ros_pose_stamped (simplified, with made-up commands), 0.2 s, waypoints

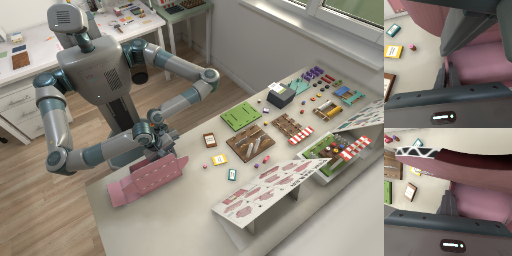R 660 104 82, 19 33 -93, -1 -94 -33, 0. L 634 108 22, 57 -4 -82, -7 -100 0, 8. Base. Camera 1110 -30 941, -53 28 -80, 54 84 -6
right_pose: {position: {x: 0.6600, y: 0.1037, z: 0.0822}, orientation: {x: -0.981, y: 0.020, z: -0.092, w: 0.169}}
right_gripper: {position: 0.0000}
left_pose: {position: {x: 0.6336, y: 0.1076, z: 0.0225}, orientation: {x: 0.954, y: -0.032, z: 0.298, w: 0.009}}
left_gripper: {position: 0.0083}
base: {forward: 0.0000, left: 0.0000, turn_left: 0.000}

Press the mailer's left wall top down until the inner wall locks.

right_pose: {position: {x: 0.6593, y: 0.1009, z: 0.0558}, orientation: {x: -0.982, y: 0.019, z: -0.093, w: 0.161}}
left_pose: {position: {x: 0.6339, y: 0.1072, z: 0.0220}, orientation: {x: 0.956, y: -0.032, z: 0.292, w: 0.008}}
left_gripper: {position: 0.0076}
base: {forward: 0.0000, left: 0.0000, turn_left: 0.001}
